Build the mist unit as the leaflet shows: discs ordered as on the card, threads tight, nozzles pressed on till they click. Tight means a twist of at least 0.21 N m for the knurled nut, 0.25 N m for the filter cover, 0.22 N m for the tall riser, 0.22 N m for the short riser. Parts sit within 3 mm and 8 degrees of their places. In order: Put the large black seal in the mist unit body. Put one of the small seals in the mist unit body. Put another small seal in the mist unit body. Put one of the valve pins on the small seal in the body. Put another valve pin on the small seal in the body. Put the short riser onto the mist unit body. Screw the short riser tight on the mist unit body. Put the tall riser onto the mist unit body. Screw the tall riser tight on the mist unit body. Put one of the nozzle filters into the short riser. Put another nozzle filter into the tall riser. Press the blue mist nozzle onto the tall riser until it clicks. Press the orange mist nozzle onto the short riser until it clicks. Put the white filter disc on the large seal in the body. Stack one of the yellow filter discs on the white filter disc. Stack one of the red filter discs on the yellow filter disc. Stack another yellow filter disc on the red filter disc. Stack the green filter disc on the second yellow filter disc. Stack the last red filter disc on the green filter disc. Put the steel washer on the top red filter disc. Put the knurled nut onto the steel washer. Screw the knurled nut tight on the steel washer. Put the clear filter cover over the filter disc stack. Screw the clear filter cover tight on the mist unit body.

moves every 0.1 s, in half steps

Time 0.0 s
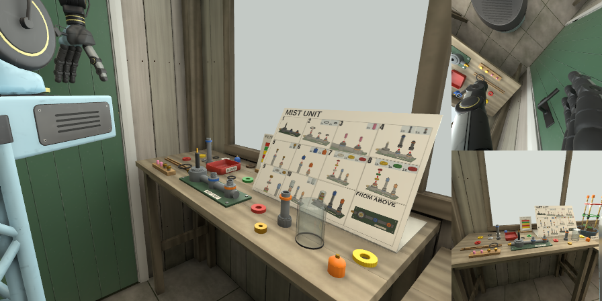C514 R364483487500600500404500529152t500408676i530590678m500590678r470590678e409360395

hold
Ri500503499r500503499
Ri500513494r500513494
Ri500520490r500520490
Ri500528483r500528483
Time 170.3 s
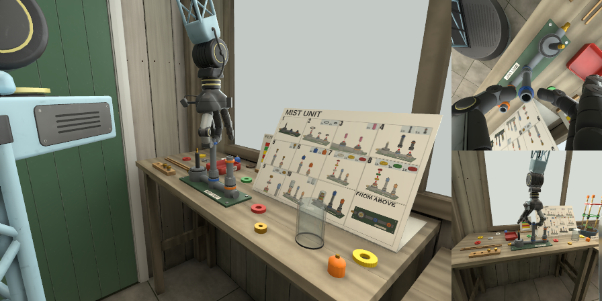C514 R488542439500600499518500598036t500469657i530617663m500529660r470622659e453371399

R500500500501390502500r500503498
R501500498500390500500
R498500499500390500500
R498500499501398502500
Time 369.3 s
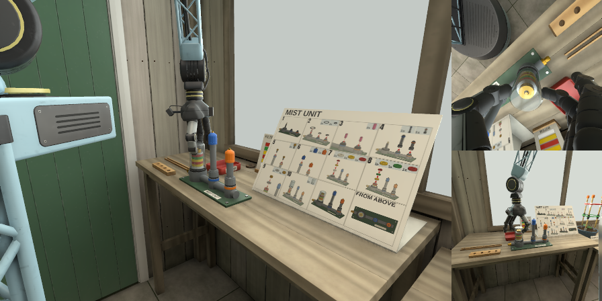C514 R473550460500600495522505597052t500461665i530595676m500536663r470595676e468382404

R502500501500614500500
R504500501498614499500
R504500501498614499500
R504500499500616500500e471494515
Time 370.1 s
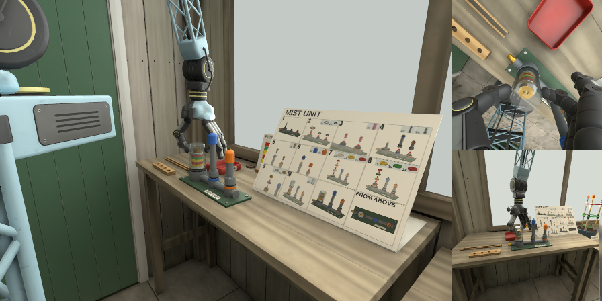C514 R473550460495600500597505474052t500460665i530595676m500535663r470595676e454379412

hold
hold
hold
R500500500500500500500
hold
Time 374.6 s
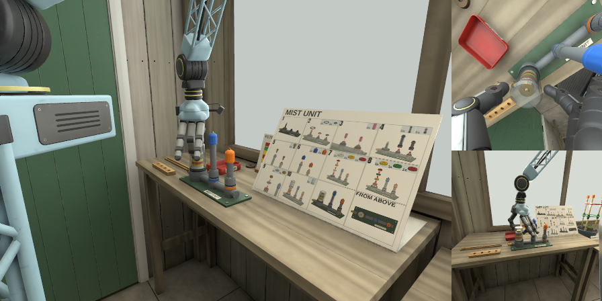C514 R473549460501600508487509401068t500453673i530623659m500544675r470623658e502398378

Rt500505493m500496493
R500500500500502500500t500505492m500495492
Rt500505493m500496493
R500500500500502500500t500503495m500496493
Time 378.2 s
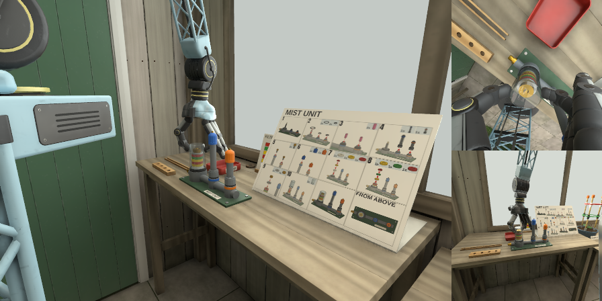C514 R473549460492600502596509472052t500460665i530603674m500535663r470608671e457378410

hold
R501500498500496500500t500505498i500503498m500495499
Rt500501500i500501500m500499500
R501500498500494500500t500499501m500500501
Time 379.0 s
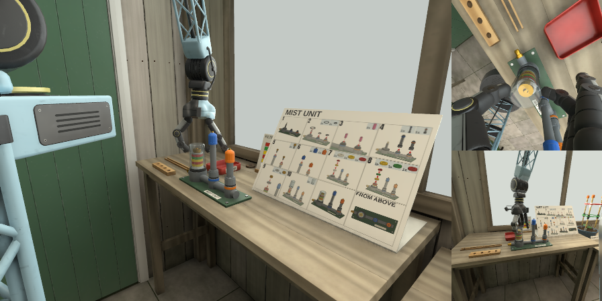C514 R474549460492600498598508520057t500457668i530602674m500538667r470608671e460379408

R498500501499384502500t500495508i500512492m500507510r500509493
R498500499500384500500t500496506i500514491m500506507r500512491
R499500502500384500500t500499502i500512491r500512491
R497500503500384500500i500508494r500509492e532512488
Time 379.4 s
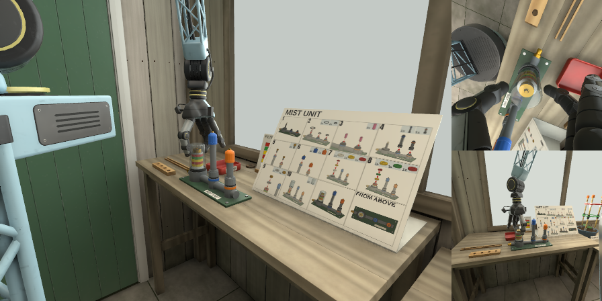C514 R473549460496600492546508588069t500452675i530615666m500545675r470620661e466382406

R498500501500386500500t500501498r500505495
R499500498500386500500i500506495r500505496
R498500499500386500500i500505496r500505496
R498500501500388500500i500505496
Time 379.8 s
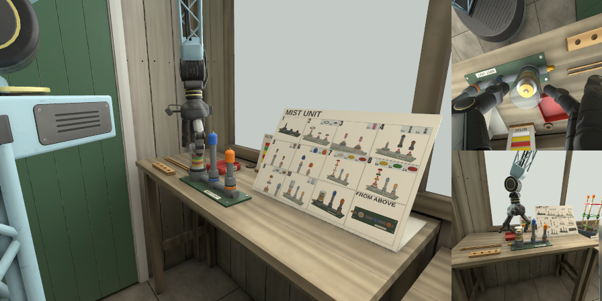C514 R473549460504600492462509592068t500453673i530619662m500545675r470622659e472384403

R499500498500390500500i500505496r500504497e528508479
R499500498500392500500i500505496
R501500498500394500500
R498498499500398500500
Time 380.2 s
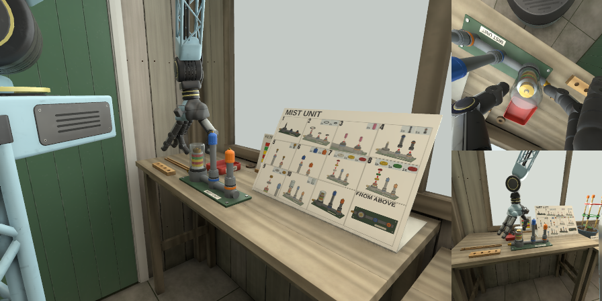C514 R473549460508600497407509534068t500453673i530623659m500545675r470624658e478385398

R498498499502402501500i500502498e533510469
R501500498502406501500
R501502498500408500500
R500500500500410500500e538518467
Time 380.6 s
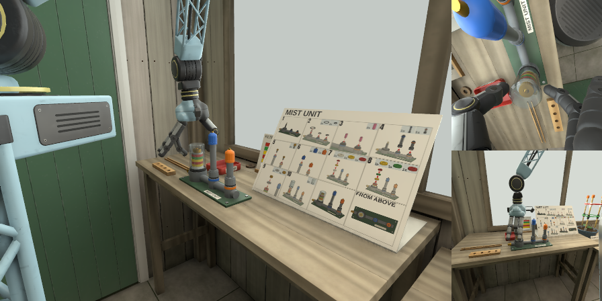C514 R473549460508600503407509464068t500453673i530623659m500545675r470624658e485388392

R500498500502416501500
R501500498502420501500
R500500500502420501500e542524466
R500500500500422500500
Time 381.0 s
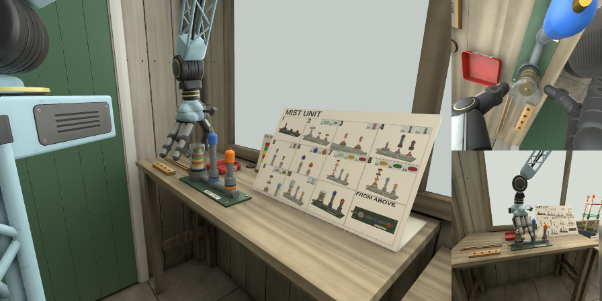C514 R473549460505600507446509417068t500453673i530623659m500545675r470624658e494392385

R502500499500424500500
R500500500502426501500e540534465
R500500500502450501500
R502500499500480500500
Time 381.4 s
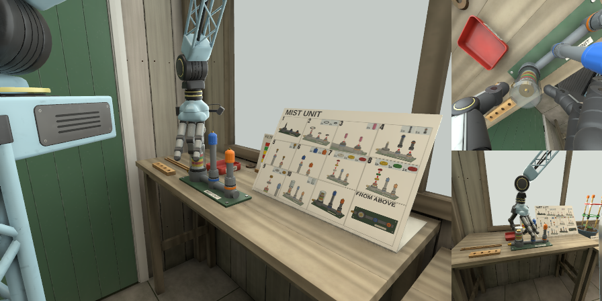C514 R473549460501600509487509401068t500453673i530623659m500545675r470624658e502398378

hold
hold
Rt500501498i500502498m500499498
R500500500499502502500t500505493m500495493
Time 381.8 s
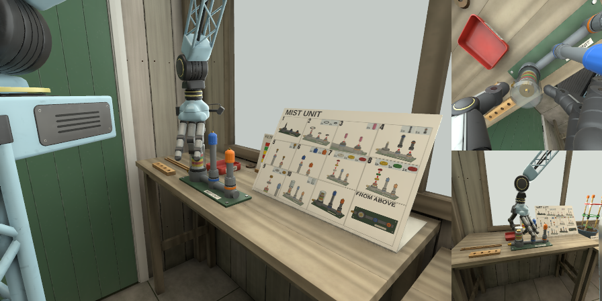C514 R473549460501600508487508401066t500454672i530622659m500544674r470624658e502398378

R500500500500504500500t500505492m500495492
Rt500505493m500496493
R498500499500502500500t500503495m500496493
R500500500500502500500m500495493
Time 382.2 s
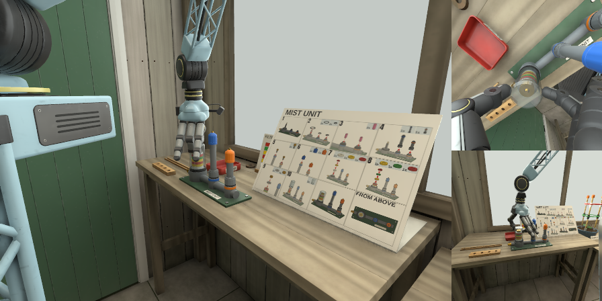C514 R473549460501600508485508402055t500460664i530622660m500538665r470624658e502398378

R500500500500502500500t500499503m500499500
R500498500500508500500t500500505i500501499m500496502r500499500
R498498499500534500500t500504504i500497502m500492501r500495504
R498500499500562500500t500506502i500493505m500488498r500492507
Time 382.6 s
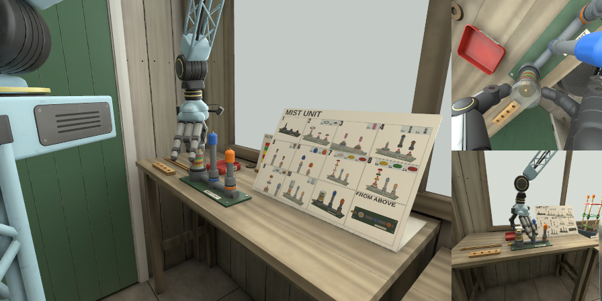C514 R473549460503600508467509406053t500460667i530618663m500536665r470618663e500397380

R498500501500574500500i500492506r500493506e463472530
R498500501500578500500t500507496i500495504m500489494r500494504
R499502502498580499500i500498501r500495504
R498502501498582499500r500497502
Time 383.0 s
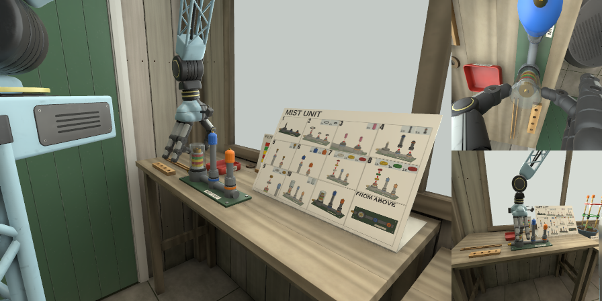C514 R473549460507600505420509441052t500460666i530609670m500536664r470608670e491390387

R498500501499586502500i500499500e467484531
R499498502499588502500i500495503
R499498502498590499500i500493504r500498501
R499498502498594499500e469490531
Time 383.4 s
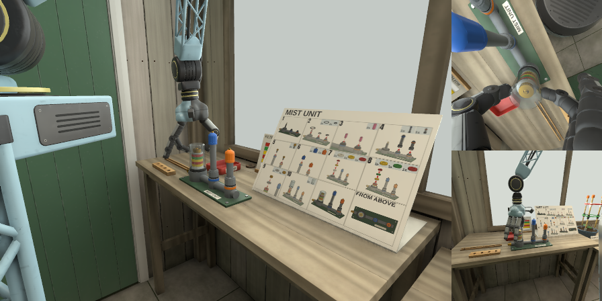C514 R473550460509600500400509504052t500460665i530604672m500535663r470607670e483387394

R499498502498598499500i500496502m500490497r500497502
R501498502498600499500i500496502r500496502
R501498502498604499500
R502498501500608500500i500496502r500498501e476494519
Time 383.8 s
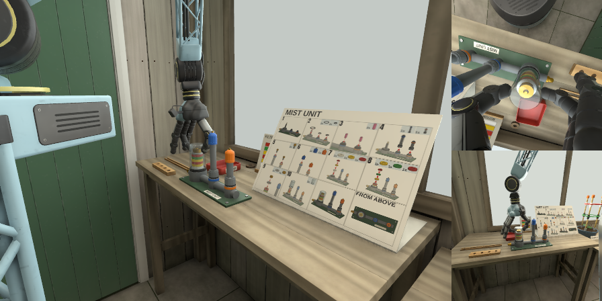C514 R473550460506600494432509573052t500460666i530599675m500535663r470603673e476385401

R502498501500610500500r500497502
R502498501500612500500
R502498501500614500500
R502498499499616502500i500498500r500500499e481494509
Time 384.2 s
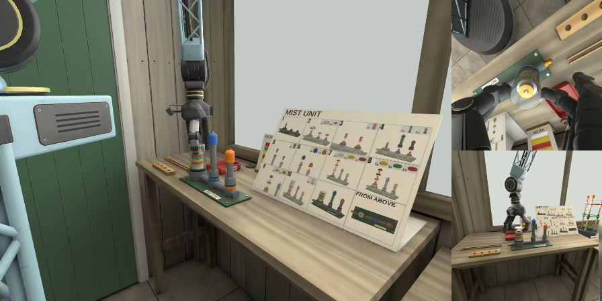C514 R473550460500600492511508599052t500460666i530597676m500535663r470601674e470383405

R502498499498616501500
R502498499498614499500i500498501r500500499
R502498499500614500500r500496502e478490507
R501498496500616500500r500494503
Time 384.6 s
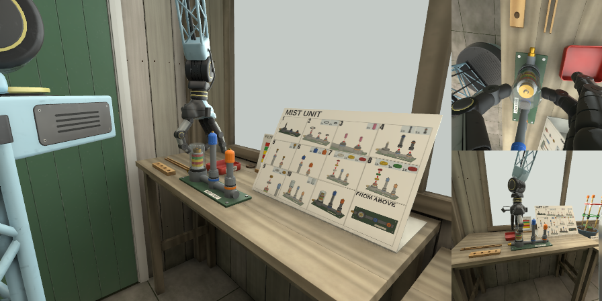C514 R473550460493600495584509554052t500460666i530595676m500535663r470599674e465382407

R501500496500616500500
R501498496498614499500
R501498496500606500500e471488507
R501500498500566500500
